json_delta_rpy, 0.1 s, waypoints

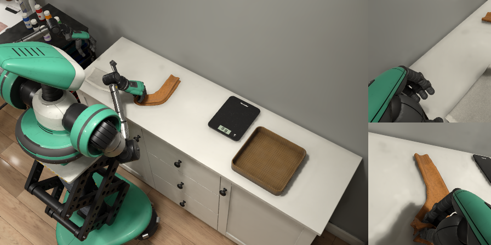R 434 -20 840, 5 13 -99, 76 -65 -5, 1, tips 15 38 126, 21 54 126, 4 54 125, -12 47 122, -28 49 109. L 459 306 937, -7 -17 -98, -96 28 2, 40, tips 15 -19 124, 21 -74 125, 4 -74 125, -13 -75 122, -28 -77 109. Base. Camera -383 -978 2328, 45 37 -82, 59 -81 -5

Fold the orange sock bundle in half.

{"right": {"position": {"x": 15.9, "y": -17.3, "z": 27.7}, "rotation": {"roll": 4.3, "pitch": -0.8, "yaw": 0.9}, "grip": 0.00, "thumb": {"thumb_x": 2.0, "thumb_y": 26.0, "thumb_z": -10.0}, "index": {"index_x": -0.7, "index_y": -12.6, "index_z": -4.9}, "middle": {"middle_x": 0.9, "middle_y": -6.9, "middle_z": -2.9}, "ring": {"ring_x": 0.0, "ring_y": -0.1, "ring_z": 0.0}, "little": {"little_x": 0.0, "little_y": 0.7, "little_z": 0.0}}, "left": {"position": {"x": -0.2, "y": -1.0, "z": -0.3}, "rotation": {"roll": 0.0, "pitch": -0.2, "yaw": 0.0}, "thumb": {"thumb_x": 0.1, "thumb_y": -0.1, "thumb_z": 0.0}, "index": {"index_x": 0.0, "index_y": -0.9, "index_z": 0.6}, "middle": {"middle_x": 0.0, "middle_y": -0.1, "middle_z": 0.0}, "ring": {"ring_x": 0.2, "ring_y": 0.4, "ring_z": -0.4}, "little": {"little_x": 0.2, "little_y": 0.1, "little_z": 0.3}}, "base": {"forward": 0.2, "left": -0.4, "turn_left": 0.0}}
